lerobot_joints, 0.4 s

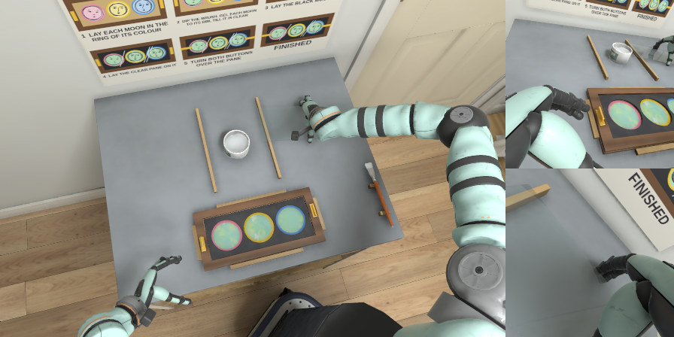R joints 52 75 -77 86 55 -62 113, 505 -496 5, -2 -4 -100, 71 -70 1, 81, tips 12 -22 97, 18 97 99, 3 98 100. L joints 43 37 -35 87 113 -77 46, 471 60 112, -56 -58 -59, -81 52 27, 81, tips 13 10 103, 18 -89 104, 3 -89 106. Torso joints 269. Base. Camera 348 51 980, 18 -32 -93, -78 -62 6
{"right_j1.pos": 51.7, "right_j2.pos": 74.7, "right_j3.pos": -77.0, "right_j4.pos": 86.0, "right_j5.pos": 55.4, "right_j6.pos": -62.5, "right_j7.pos": 112.6, "right_grip.pos": 100, "right_thumb_x.pos": 12.0, "right_thumb_y.pos": -21.6, "right_thumb_z.pos": 97.0, "right_index_x.pos": 18.4, "right_index_y.pos": 97.2, "right_index_z.pos": 99.3, "right_middle_x.pos": 3.5, "right_middle_y.pos": 97.9, "right_middle_z.pos": 99.7, "left_j1.pos": 43.2, "left_j2.pos": 37.2, "left_j3.pos": -34.7, "left_j4.pos": 87.4, "left_j5.pos": 113.1, "left_j6.pos": -77.3, "left_j7.pos": 46.4, "left_grip.pos": 100, "left_thumb_x.pos": 12.6, "left_thumb_y.pos": 10.3, "left_thumb_z.pos": 103.1, "left_index_x.pos": 17.8, "left_index_y.pos": -88.9, "left_index_z.pos": 104.0, "left_middle_x.pos": 3.4, "left_middle_y.pos": -89.4, "left_middle_z.pos": 105.5, "t1.pos": 269.5, "forward.pos": 0.0, "left.pos": 0.0, "turn_left.pos": 0.0}

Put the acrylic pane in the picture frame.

{"right_j1.pos": 53.9, "right_j2.pos": 73.0, "right_j3.pos": -78.3, "right_j4.pos": 83.2, "right_j5.pos": 64.0, "right_j6.pos": -74.2, "right_j7.pos": 126.4, "right_grip.pos": 99, "right_thumb_x.pos": 14.0, "right_thumb_y.pos": -17.6, "right_thumb_z.pos": 99.0, "right_index_x.pos": 16.5, "right_index_y.pos": 90.3, "right_index_z.pos": 102.3, "right_middle_x.pos": 3.4, "right_middle_y.pos": 96.3, "right_middle_z.pos": 100.5, "left_j1.pos": 43.4, "left_j2.pos": 37.3, "left_j3.pos": -34.7, "left_j4.pos": 87.6, "left_j5.pos": 113.1, "left_j6.pos": -77.3, "left_j7.pos": 46.7, "left_grip.pos": 100, "left_thumb_x.pos": 12.6, "left_thumb_y.pos": 10.4, "left_thumb_z.pos": 103.1, "left_index_x.pos": 17.8, "left_index_y.pos": -89.1, "left_index_z.pos": 104.0, "left_middle_x.pos": 3.4, "left_middle_y.pos": -88.8, "left_middle_z.pos": 105.2, "t1.pos": 268.0, "forward.pos": 0.0, "left.pos": -0.1, "turn_left.pos": 0.0}
